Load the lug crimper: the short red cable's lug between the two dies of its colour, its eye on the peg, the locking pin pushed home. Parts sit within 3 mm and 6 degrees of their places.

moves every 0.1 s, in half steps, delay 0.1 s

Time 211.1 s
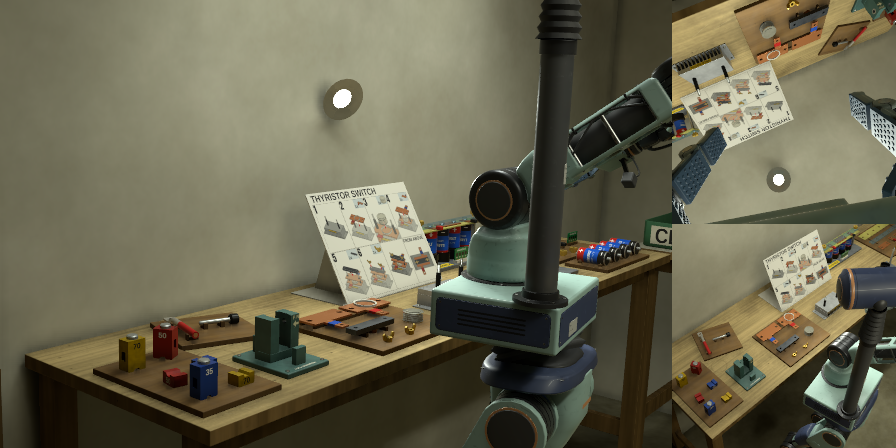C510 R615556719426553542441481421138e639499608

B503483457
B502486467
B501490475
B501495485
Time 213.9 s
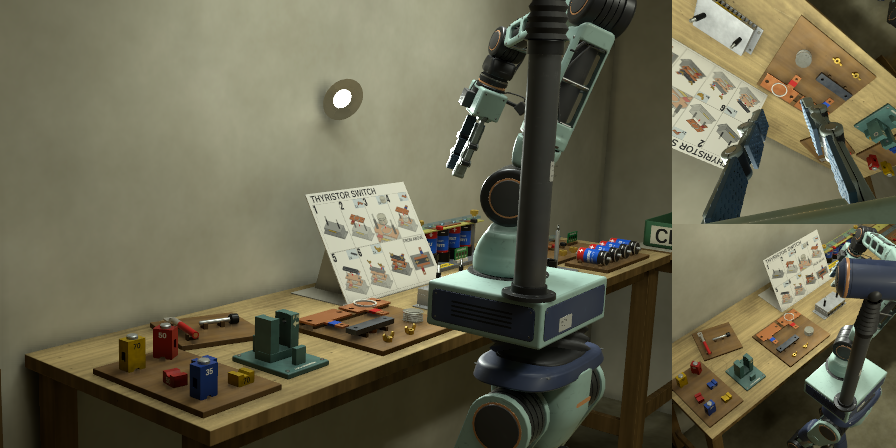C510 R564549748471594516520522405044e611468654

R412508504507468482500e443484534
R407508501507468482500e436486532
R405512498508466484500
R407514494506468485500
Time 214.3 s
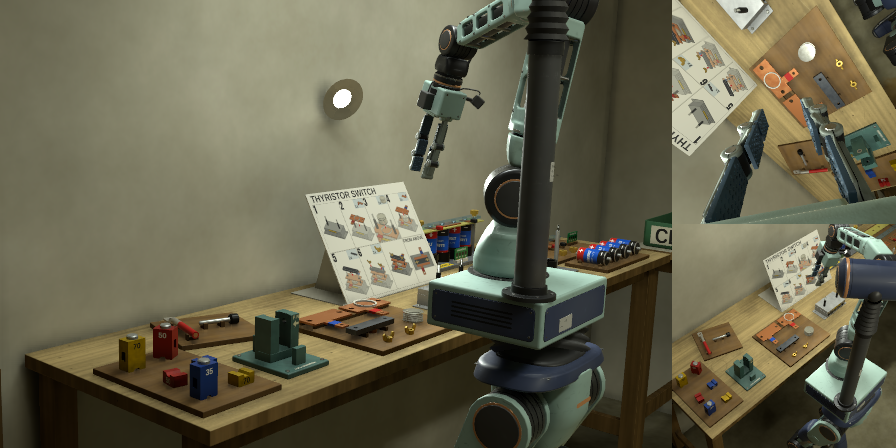C510 R544551749480597515546522414044e596464661

R406514487506468485500
R400518481506466485500
R400522479506466488500
R401524473504466489500
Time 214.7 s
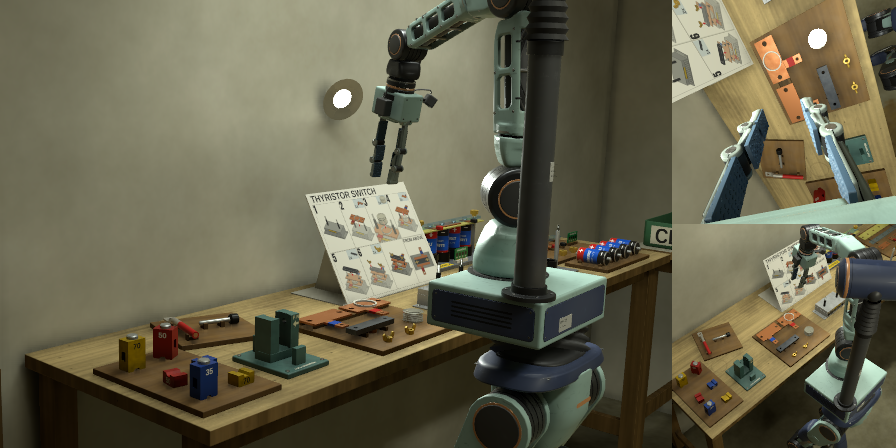C510 R522555745488598515569519430044e575463662

R402524467504464489500
R399526461504464489500
R404528458504466489500
R406530454503466490500
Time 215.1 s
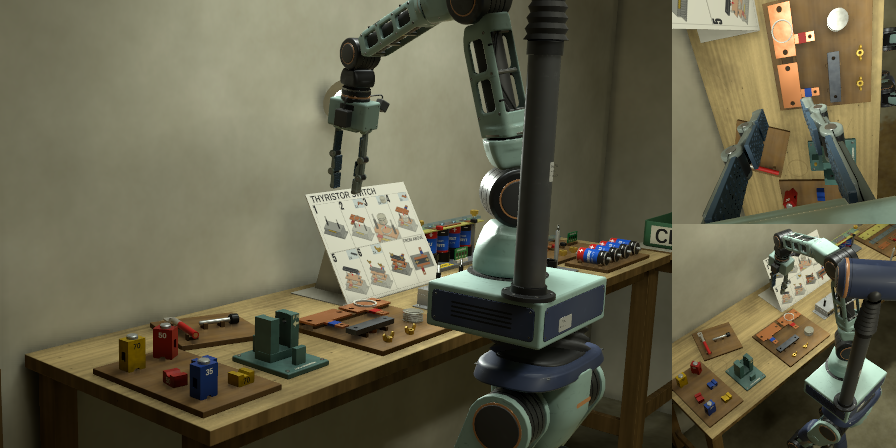C510 R501561737494599515586513451044e558466661

R410532449502468493500
R413532443502468493500e443520481
R415534439502468493500
R418534437501470494500
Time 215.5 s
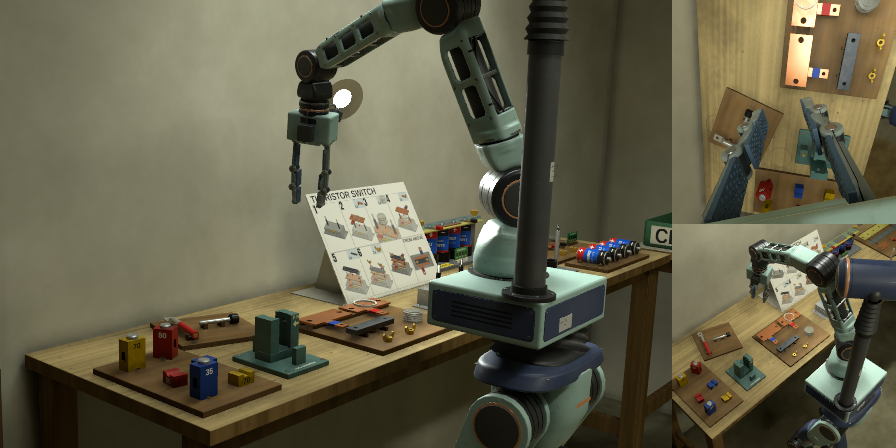C510 R481568725497599516596508474044e545471657

R423536433499470496500
R426536431499470496500
R430536425499472496500
R432538421498472494500
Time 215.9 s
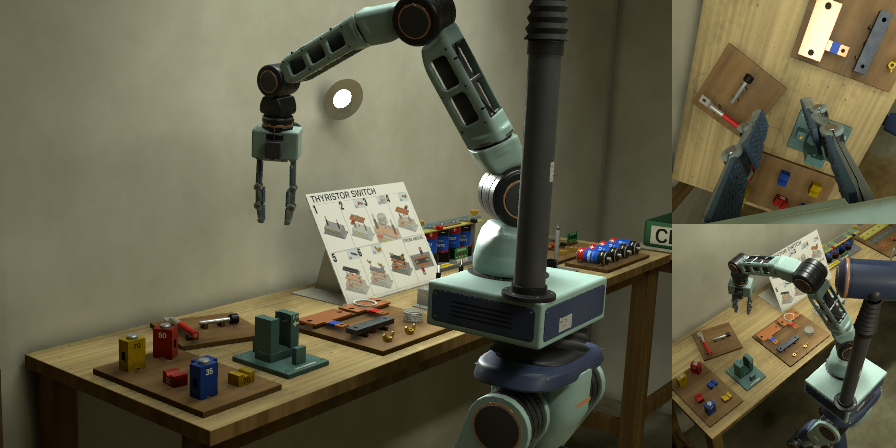C510 R465576710498599515600503496044e535476654

R436538421498470497500
R439538418496472498500
R447536415496474498500
R449540411495472496500
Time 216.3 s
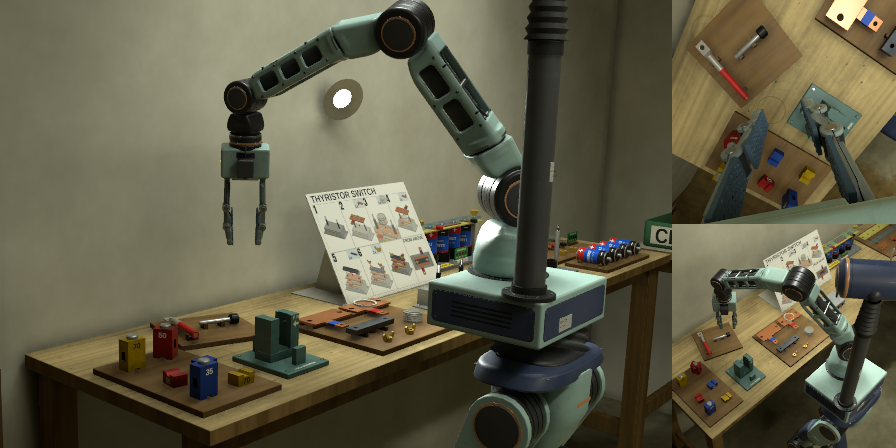C510 R451584692498599512599500517044e527482649

R452538411496472498500
R453538407496474498500e468530469
R458538403495474496500
R464538404493476498500
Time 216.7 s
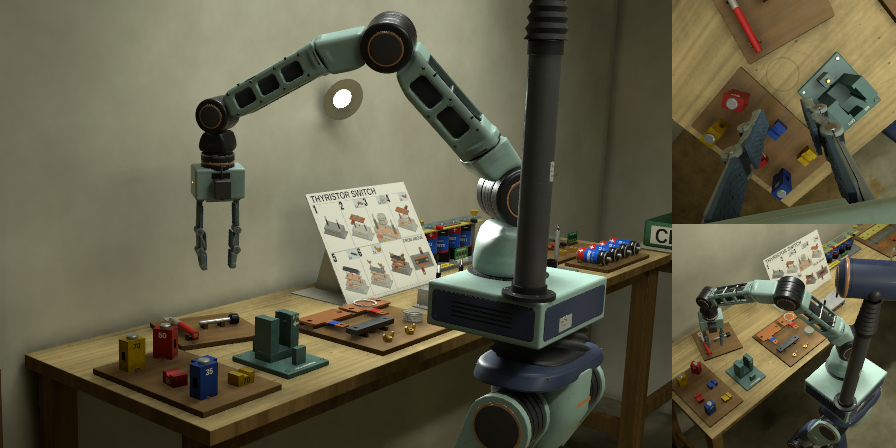C510 R442592674499600510594498534044e521487645

R467538402492476499500
R470538402493476501500
R474540404494476499500
R477546409493478498500
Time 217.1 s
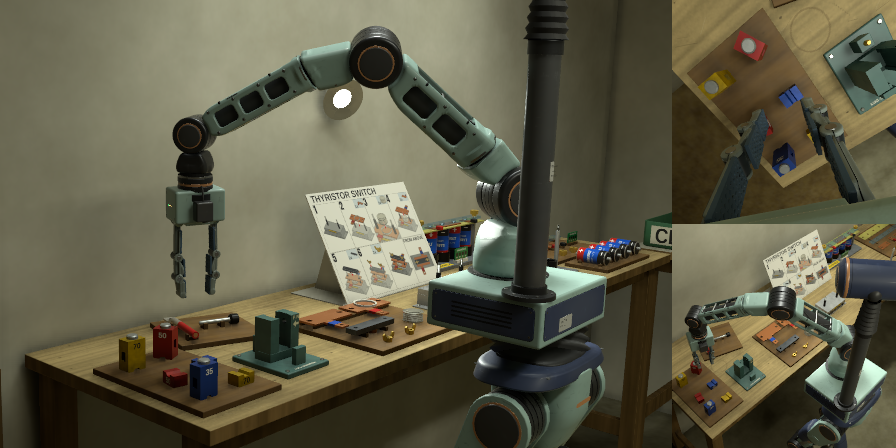C510 R435600653499600505586498551044e516493640

R480558422493482498500
R484566439494486499500
R490572457496490501500
R495574474497494502500
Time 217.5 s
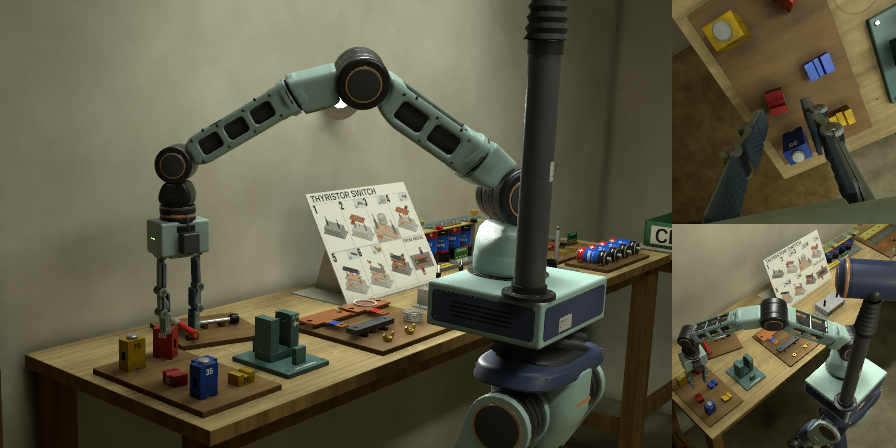C510 R431613637501600501579499562044e510502635

R497562490
R499548496
R500524500
hold
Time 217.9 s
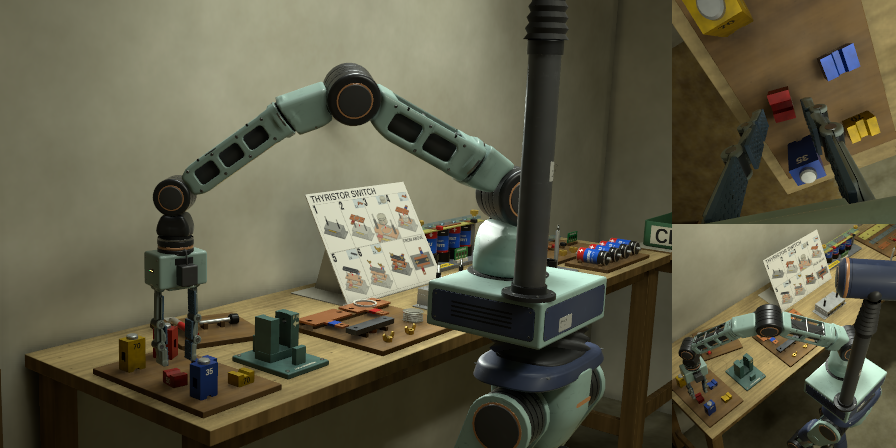C510 R431626635500600500578500563044e505510634

hold
R500500500
R500504500
R497518500499498498500
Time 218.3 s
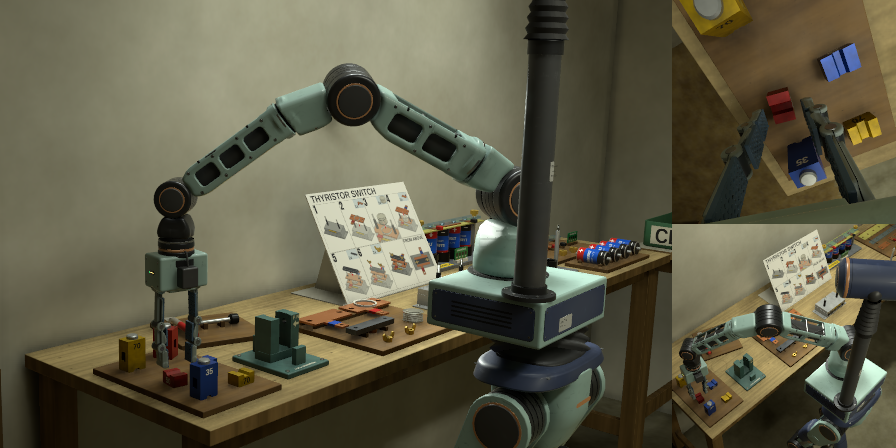C510 R431626635500600500578500563044e505509634

R494532499
R494538499
R499534498
R502520499
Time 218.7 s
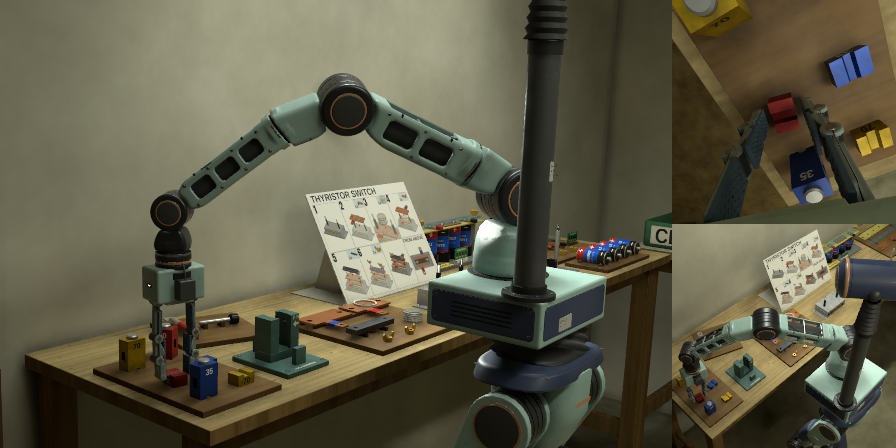C510 R430633635501600500577500564044e503515634

hold
hold
R500498500500500500460
R498500501500500500460
R498500501500500500460
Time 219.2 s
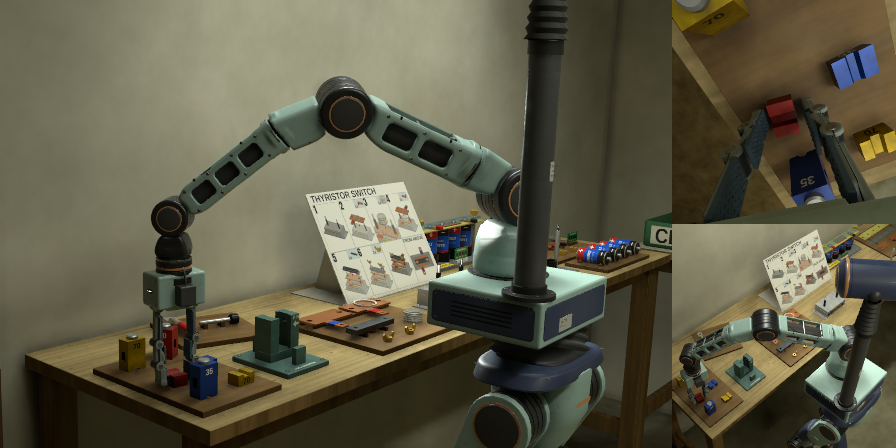C510 R430634634501600500577500564043e502515634

R500500500500500500466
hold
hold
hold
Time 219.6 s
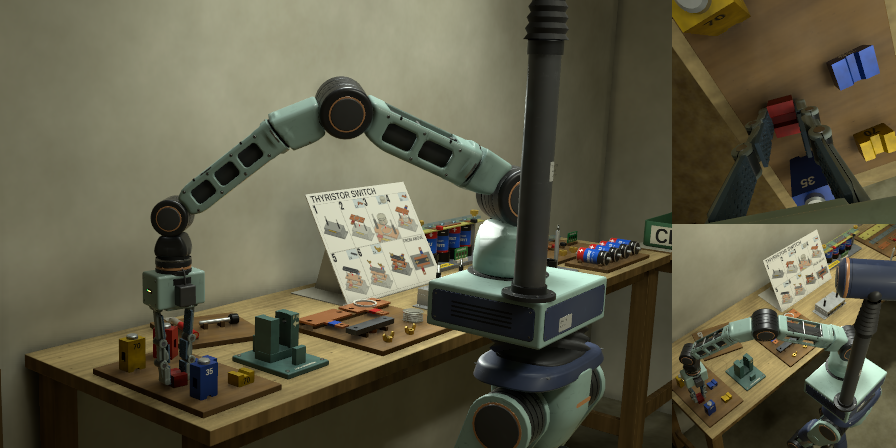C510 R430634635500600500577500564027e502515634

hold
R500480500
R500456500
R500424500
R504408502500502500500e529452495
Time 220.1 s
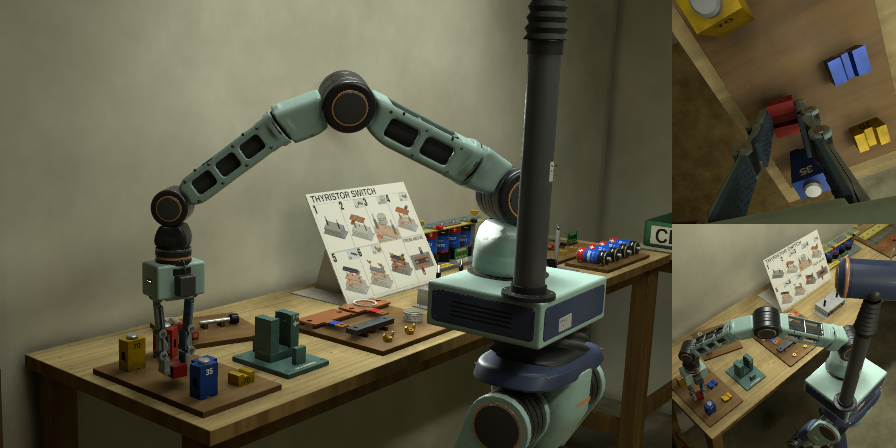C510 R430625635500600500577500563027e505510635

R513404513500512500500
R525414526502522499500
R535438536502532499500
R539462538499536498500
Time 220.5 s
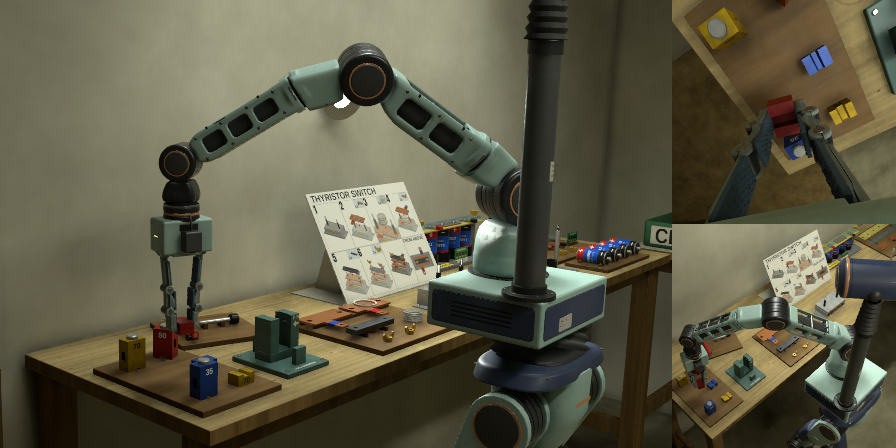C510 R433608638500600500584500554027e511501634

R539484538499536498500
R540492542502538499500
R542494541502538499500
R541494539499536498500
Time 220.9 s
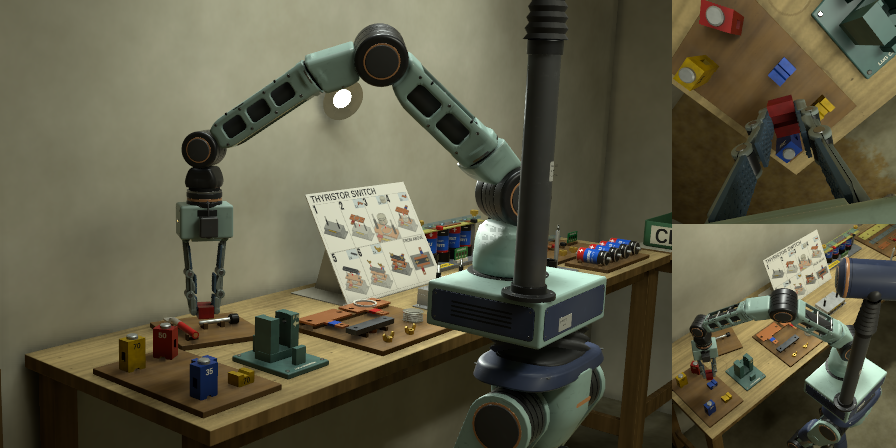C510 R444605648500600499597500525027e519491637

R539498538499536498500
R540498542502538499500
R541496539502538499500
R541496539502538499500
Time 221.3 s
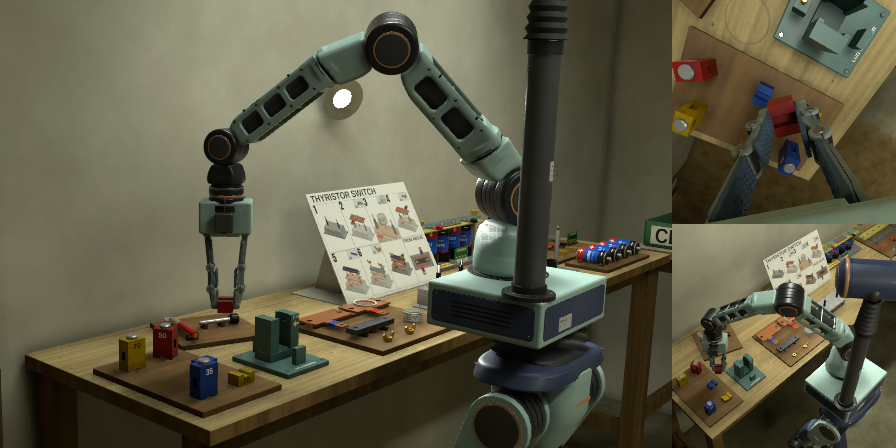C510 R452604657500600499600500497027e523486638

R541498539499538498500
R539498538499536498500
R539496541502536499500
R541496539502536499500
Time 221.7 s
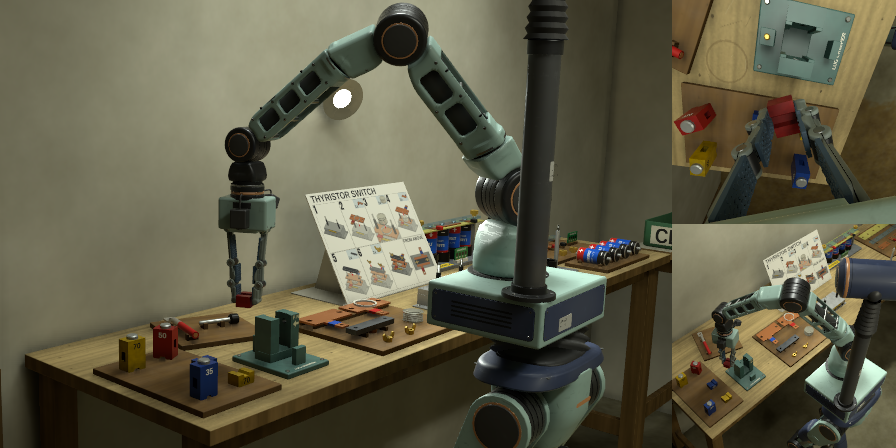C510 R461604665500600499595500469027e527482640

R539498538500536500500
R538500539500536500500
R535502536500534497500
R532504531500530497500
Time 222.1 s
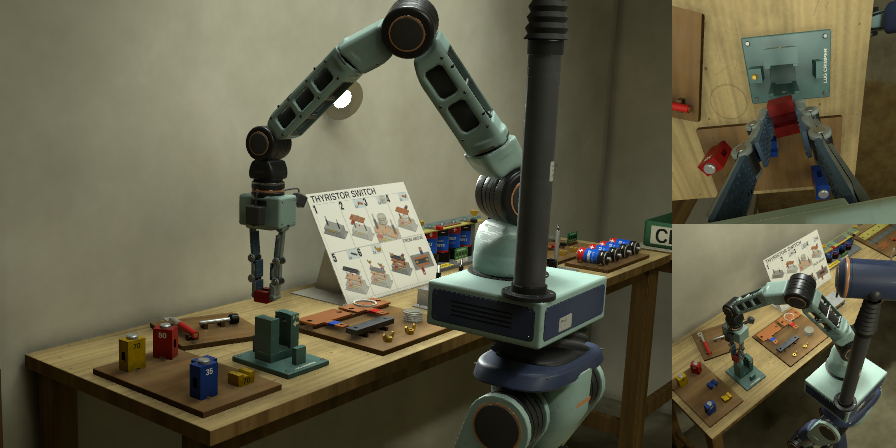C510 R469604674500600498583499445027e530480642

R524512522500520500500
R515516516500514500500
R508512507
hold
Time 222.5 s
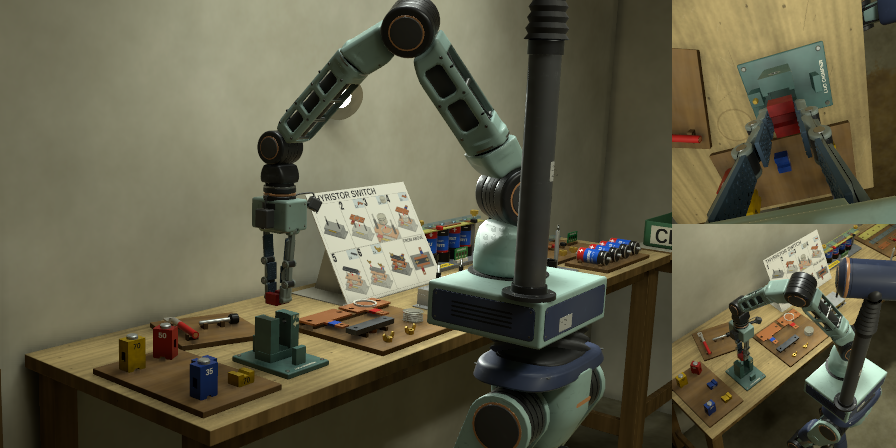C510 R473607677500600498576499435027e530480643

R500500500
hold
R500502500
R500512500501500502500
R498522501e487510493
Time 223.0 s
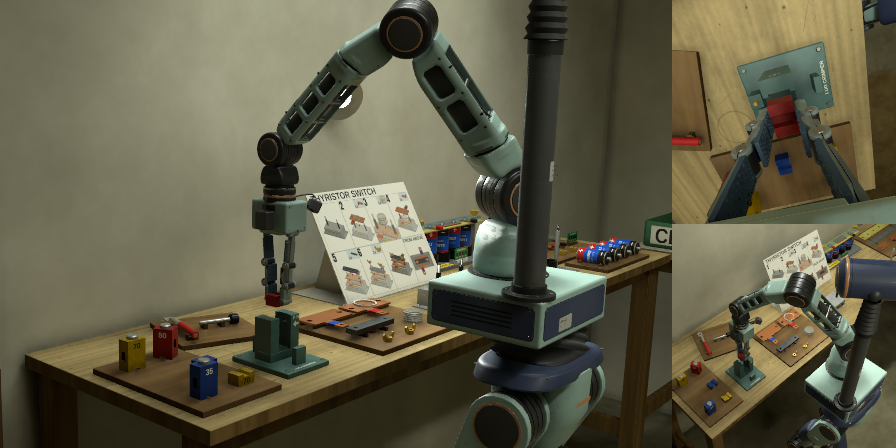C510 R473608677500600498576499435027e529480643

R498524501
R498522501
R501522502
R502526499
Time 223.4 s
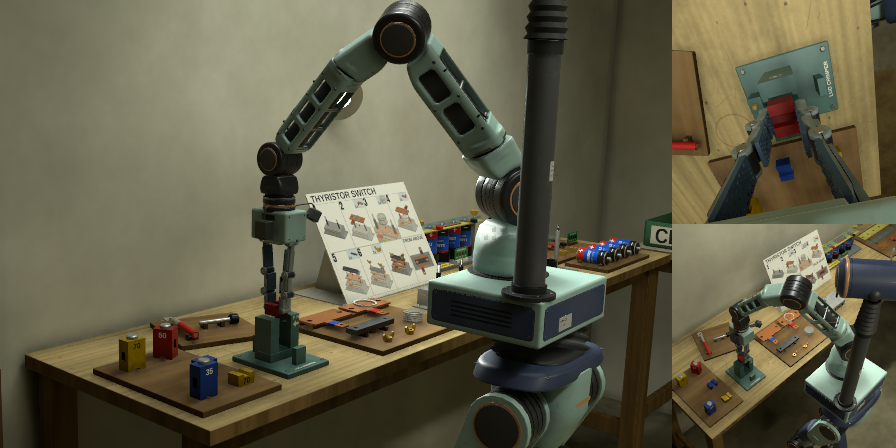C510 R473612677500600499576500435027e526483642

R500540500
R500550500
R500552500
R500546500
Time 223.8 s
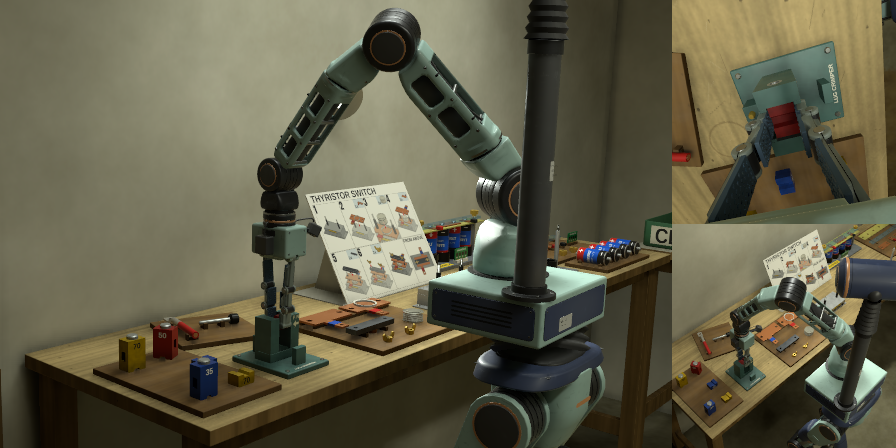C510 R473622677500600499576499435027e520488644

R500534500
R500524500
R500510500
hold
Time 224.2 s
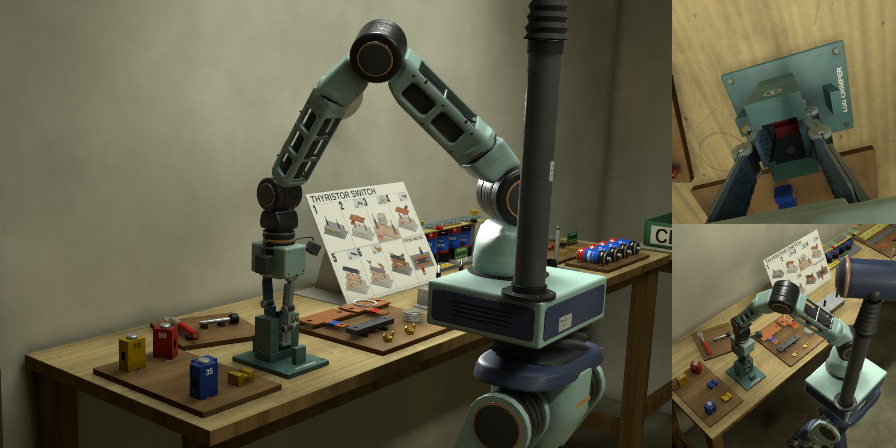C510 R473629678500600499576500435027e517491645

hold
R500502500500500500510
R500502500500500500504
hold
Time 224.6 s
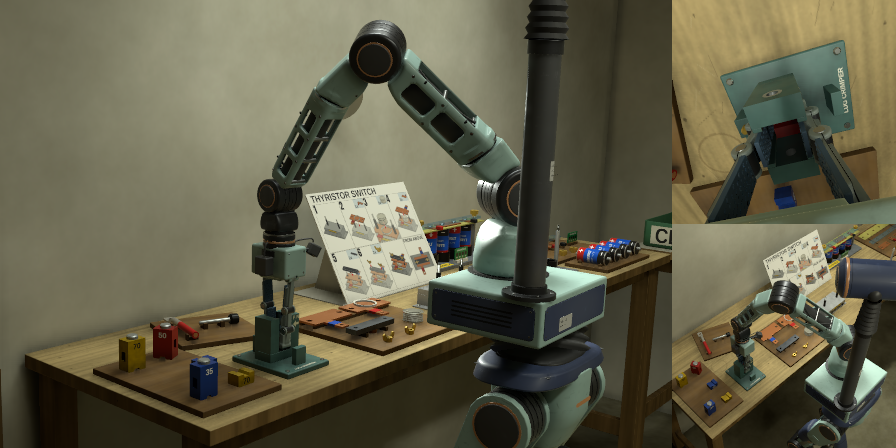C510 R473630678499600499576500435035e517491645

hold
hold
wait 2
R500478500
R500454500
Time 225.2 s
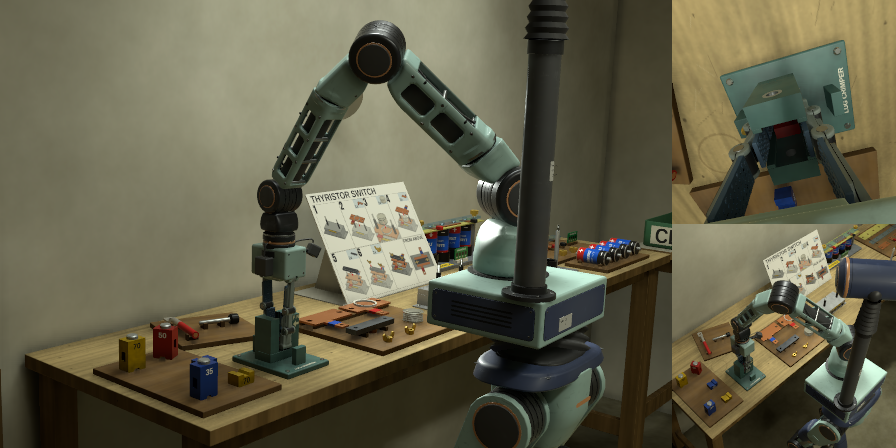C510 R473630678500600499576500435032e517491645

R500426500
R497410502501496502505
R480422510506484501500
R465446517509472498500
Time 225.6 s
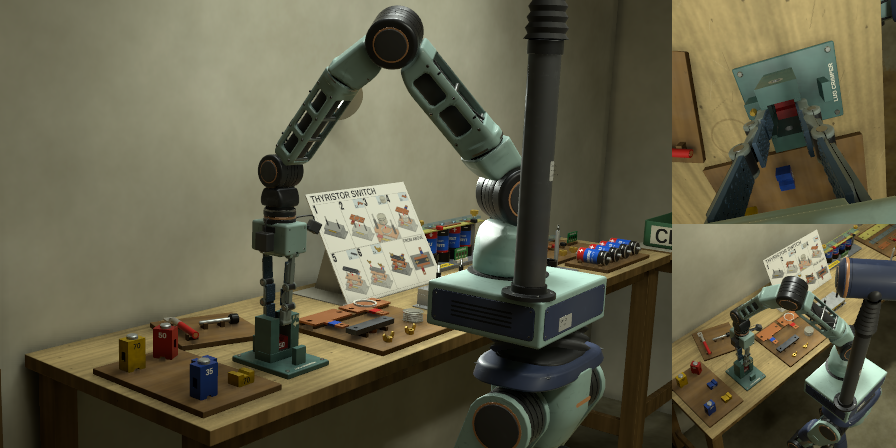C510 R472613678498600500578501437035e527482643

R453470521510466497500
R453486524512464499500
R453494524513464500500
R454500523513464500500
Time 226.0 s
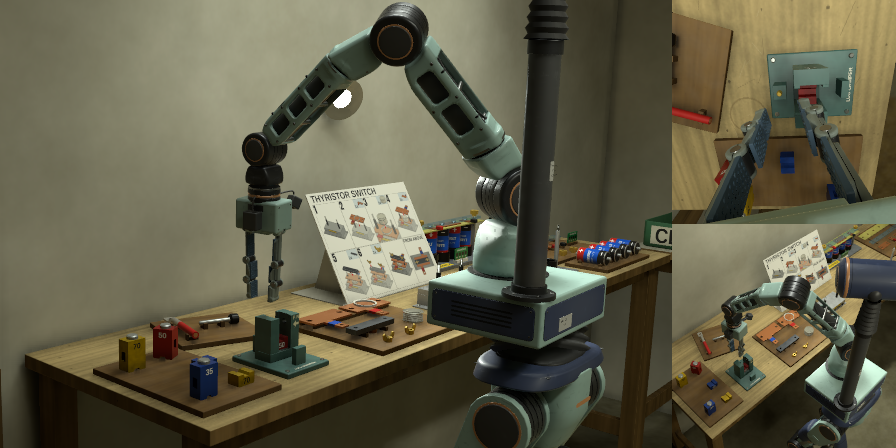C510 R463607683499600508591504459037e524485642

R452500522513462500500
R453500524513464500500
R453498524513464500500
R454500523512464499500
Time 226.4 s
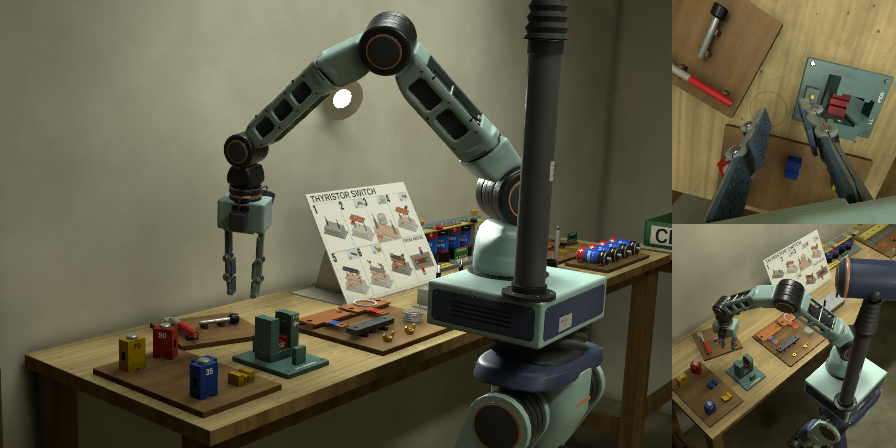C510 R452606688496599517599506487037e519489643

R454500523512464499500
R453500521511464501500
R452500522511464501500
R453502524513464500500
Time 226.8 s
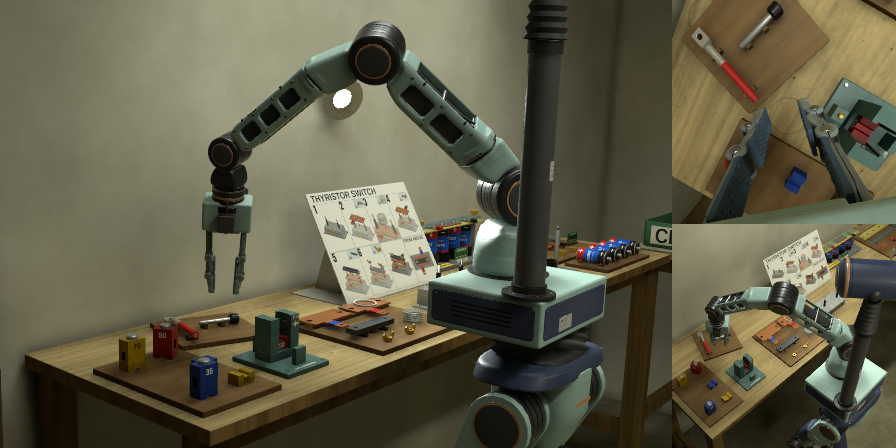C510 R444606692492597523599505511037e516492644

R453510524511464501500
R454520528511466501500
R453536534510470500500
R454550533508474501500
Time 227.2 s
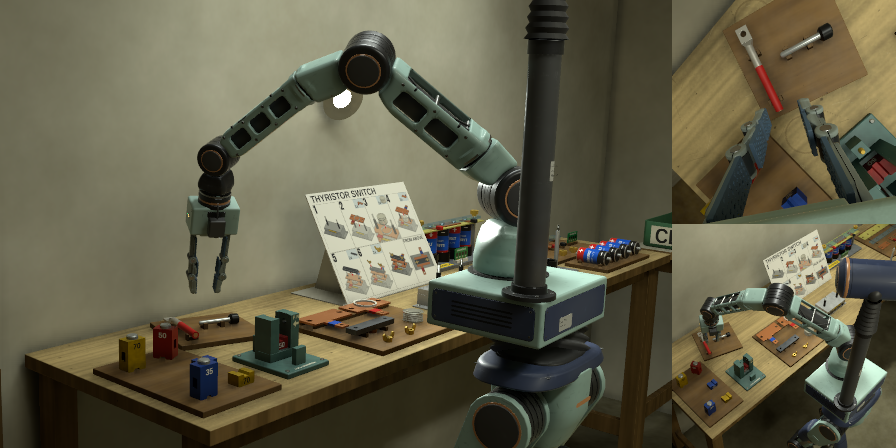C510 R433608698486595528593503537037e512496647

R462562532506480501500
R472564529504488502500
R482558522
R489544516501498502500
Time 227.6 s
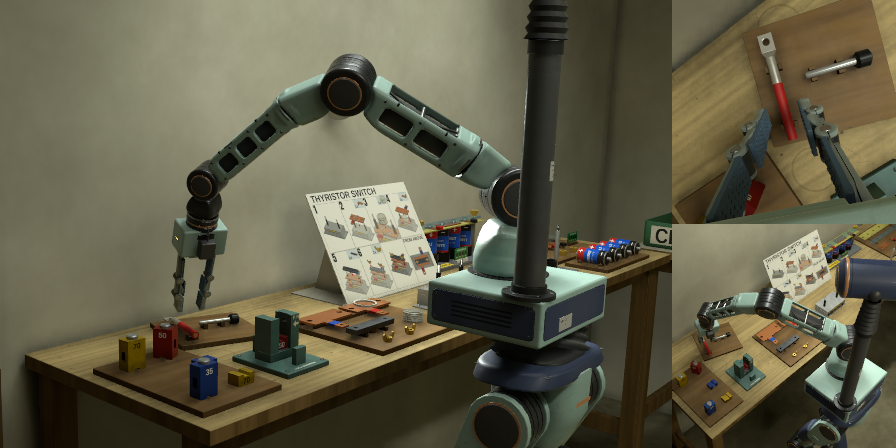C510 R425623705482594531586500551037e503509653

R496524508
hold
hold
hold
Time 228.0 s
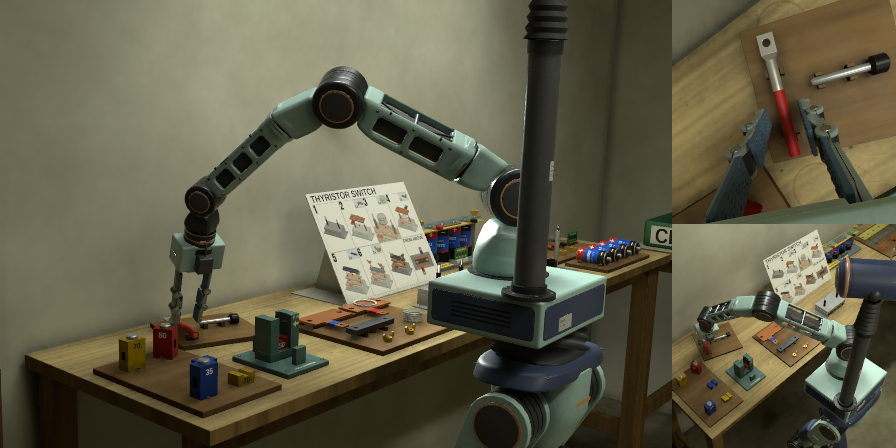C510 R424627707481593531586500552037e501511654

hold
R495514506
R491526512500498500500
R491530512
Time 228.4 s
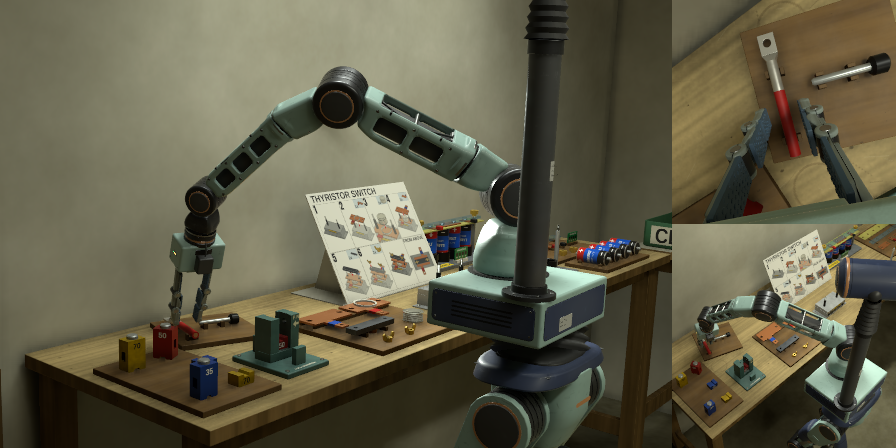C510 R423629708481593531585500552037e500514655

R495526509
R496516505
hold
hold
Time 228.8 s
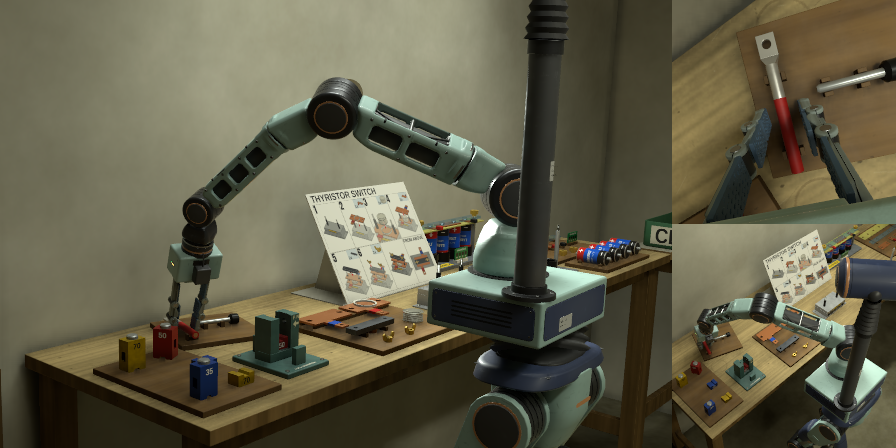C510 R422634709481593531585500553037e499517657

R500498500500500500463
hold
hold
hold
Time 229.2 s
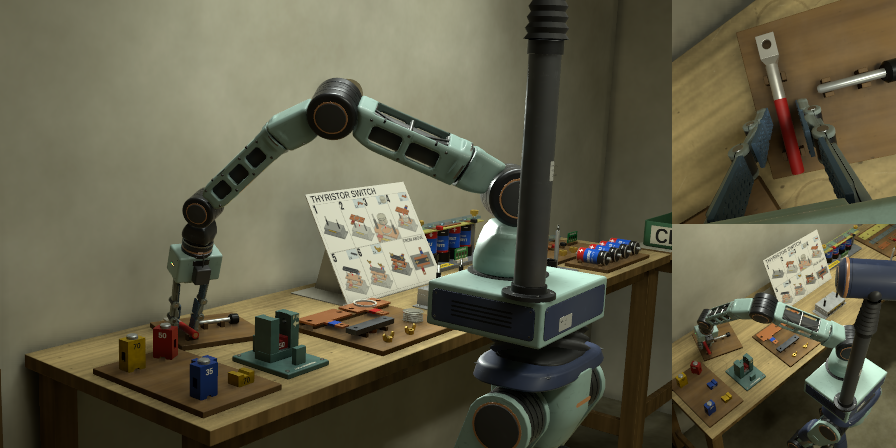C510 R422633709481593531585500553022e499517657

hold
hold
hold
hold
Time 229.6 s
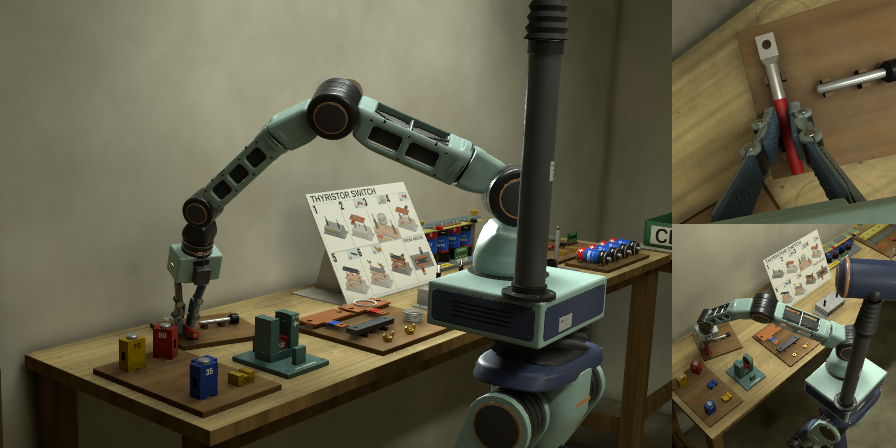C510 R422633709481593531585500553014e499517657

R500478500
R502454499
R509424493
R520408487500496500500
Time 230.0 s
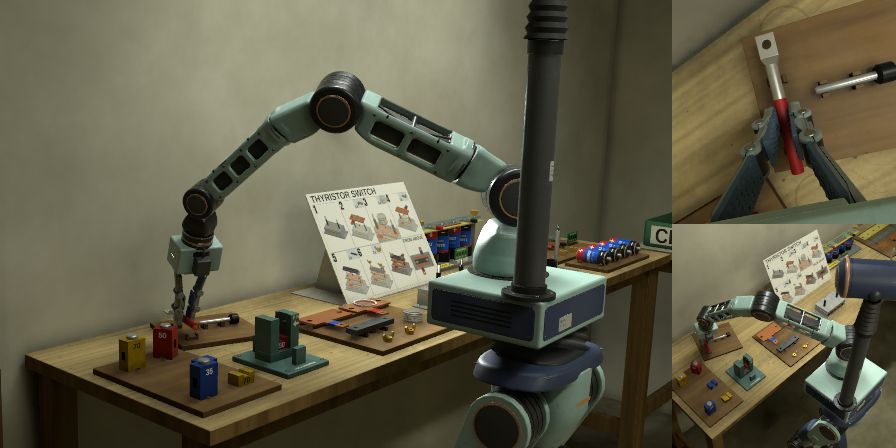C510 R423625709481593531585500553014e502510656

R542408473500492500500e551420471
R562426459502490499500e559420465
R576448448502490499500e566422467
R587468443500488497500e570428469
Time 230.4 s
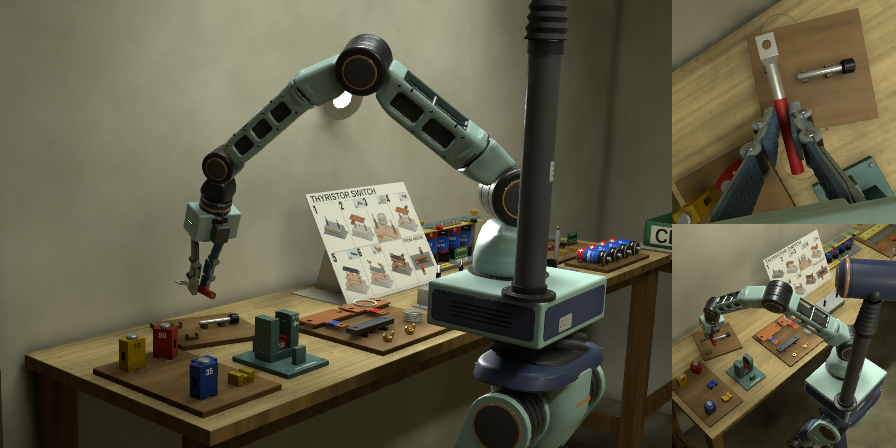C510 R435608701478593530581501558014e515492649

R593484441500486497500e569438472
R594494438500486497500e569446475
R592498439499486498500e566454477
R593502441499486498500
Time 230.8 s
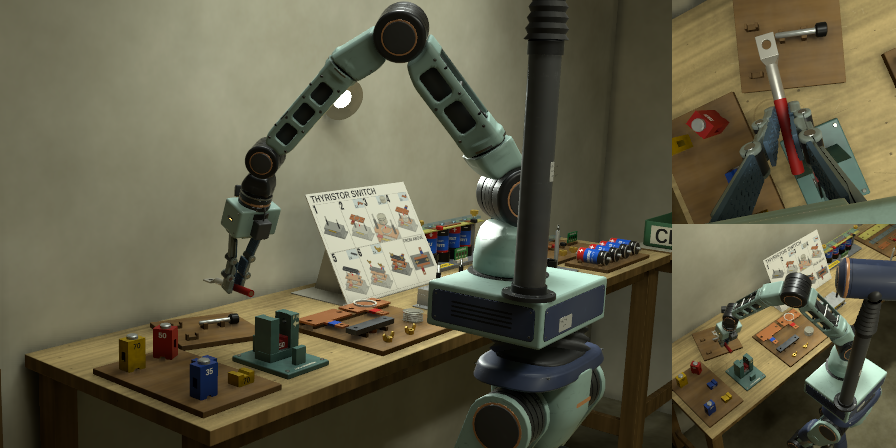C510 R455606687475593527574500567014e530480643

R593502441500486497500
R586504444500486497500
R581510448500488497500
R575516453500488500500
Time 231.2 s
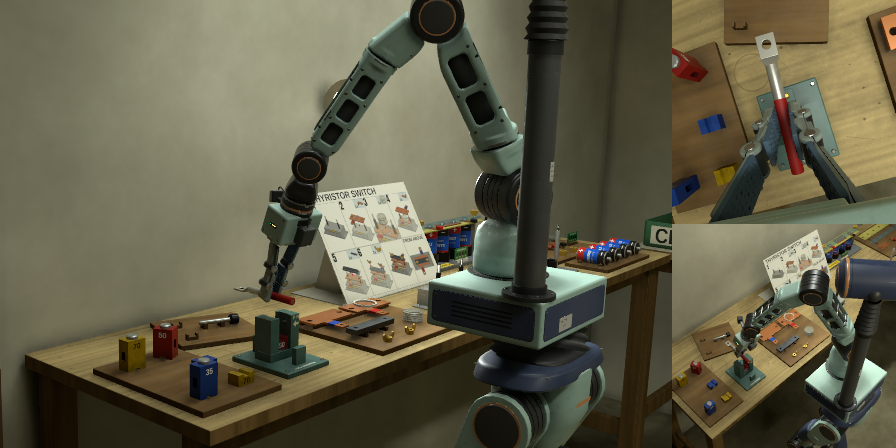C510 R474607675473593525567500574014e544473639

R552522465500492500500
R531526481499496498500
R512518493
hold
